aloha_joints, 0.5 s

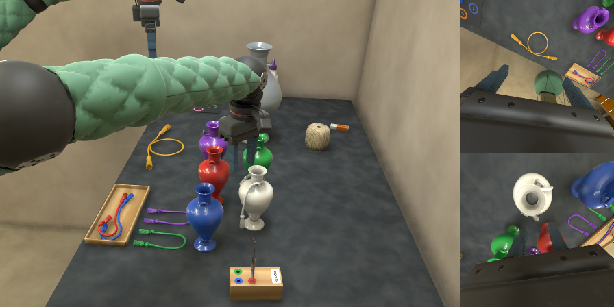R joints 120 14 -121 77 -56 77 -70, 883 23 946, 0 -1 -100, -86 -51 1, 42. L joints 135 58 -111 104 -64 102 -136, 689 373 1118, 0 0 -100, 0 -100 0, 110. Torso joints 453. Camera 708 -788 1448, 15 85 -50, 99 -16 3
[2.349, 1.012, -1.936, 1.807, -1.120, 1.774, -2.374, 1.00, 2.098, 0.244, -2.110, 1.349, -0.977, 1.344, -1.215, 0.38, 0.453]

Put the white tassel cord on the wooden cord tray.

[2.350, 1.012, -1.936, 1.807, -1.120, 1.775, -2.374, 1.00, 2.066, 0.248, -2.135, 1.375, -0.997, 1.285, -1.213, 0.38, 0.453]
